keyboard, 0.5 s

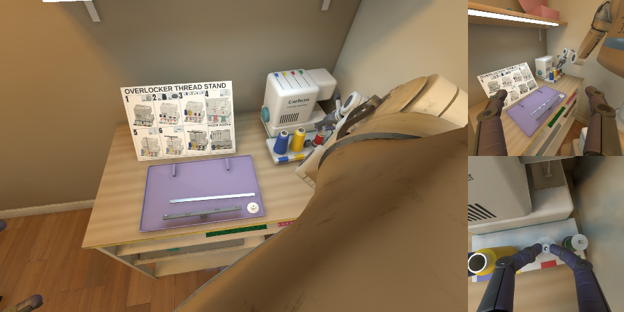R 364 593 609, 0 87 50, 100 0 0, 9, tips 0 -13 146, 0 12 146. L -321 331 65, 65 14 74, 75 2 -66, 126, tips 0 75 146, 0 -74 147. Base. Head -48 52. Camera 724, 0 79 62, 100 0 0

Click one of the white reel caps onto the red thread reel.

R> r5 x9 thumb 0 -3 2 index 0 3 2
